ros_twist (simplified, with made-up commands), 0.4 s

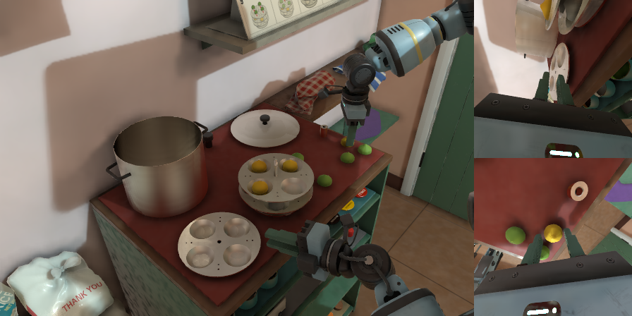R 325 -505 37, 0 1 -100, 26 -96 -1, 43. L 436 -48 62, 95 -23 -19, -18 5 -98, 16. Base. Camera 305 495 699, 28 -75 -60, -95 -32 -4

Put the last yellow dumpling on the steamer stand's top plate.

right_twist: {linear: {x: 0.000, y: 0.001, z: -0.030}, angular: {x: 0.00, y: 0.01, z: 0.00}}
right_gripper: {position: 0.037}
left_twist: {linear: {x: 0.000, y: 0.000, z: 0.000}, angular: {x: 0.00, y: 0.00, z: 0.00}}
left_gripper: {position: 0.016}
cmd_vel: {linear: {x: 0.000, y: 0.000}, angular: {z: 0.000}}
